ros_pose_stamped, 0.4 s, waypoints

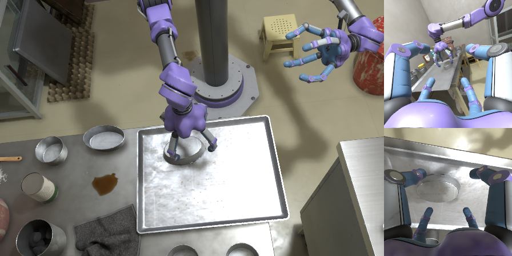R 708 -236 77, 4 1 -100, 70 71 3, 140, tips 0 -80 179, 79 0 179, 0 80 179, -80 0 179. L 573 161 197, 11 -99 14, -93 -5 37, 119, tips 0 70 179, 69 0 179, 0 -69 179, -69 0 179. Camera 1230 -235 1094, -48 1 -88, 20 97 -10
right_pose: {position: {x: 0.7082, y: -0.2363, z: 0.0771}, orientation: {x: 0.378, y: 0.926, z: 0.011, w: 0.015}}
right_gripper: {position: 0.1399}
right_thumb: {thumb_x: 0.0000, thumb_y: -0.0800, thumb_z: 0.1791}
right_index: {index_x: 0.0795, index_y: 0.0000, index_z: 0.1789}
right_middle: {middle_x: 0.0000, middle_y: 0.0795, middle_z: 0.1789}
right_ring: {ring_x: -0.0795, ring_y: 0.0000, ring_z: 0.1789}
left_pose: {position: {x: 0.5728, y: 0.1613, z: 0.1970}, orientation: {x: 0.564, y: -0.339, z: 0.456, w: 0.600}}
left_gripper: {position: 0.1189}
left_thumb: {thumb_x: 0.0000, thumb_y: 0.0695, thumb_z: 0.1792}
left_index: {index_x: 0.0690, index_y: 0.0000, index_z: 0.1787}
left_middle: {middle_x: 0.0000, middle_y: -0.0690, middle_z: 0.1787}
left_ring: {ring_x: -0.0690, ring_y: 0.0000, ring_z: 0.1787}

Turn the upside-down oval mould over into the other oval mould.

right_pose: {position: {x: 0.7090, y: -0.2395, z: 0.0775}, orientation: {x: 0.378, y: 0.926, z: 0.011, w: 0.016}}
right_gripper: {position: 0.1398}
right_thumb: {thumb_x: 0.0000, thumb_y: -0.0799, thumb_z: 0.1783}
right_index: {index_x: 0.0798, index_y: 0.0000, index_z: 0.1789}
right_middle: {middle_x: 0.0000, middle_y: 0.0798, middle_z: 0.1789}
right_ring: {ring_x: -0.0799, ring_y: 0.0000, ring_z: 0.1789}
left_pose: {position: {x: 0.5728, y: 0.1611, z: 0.1970}, orientation: {x: 0.564, y: -0.339, z: 0.456, w: 0.600}}
left_gripper: {position: 0.1196}
left_index: {index_x: 0.0689, index_y: 0.0000, index_z: 0.1791}
left_middle: {middle_x: 0.0000, middle_y: -0.0689, middle_z: 0.1791}
left_ring: {ring_x: -0.0689, ring_y: 0.0000, ring_z: 0.1791}
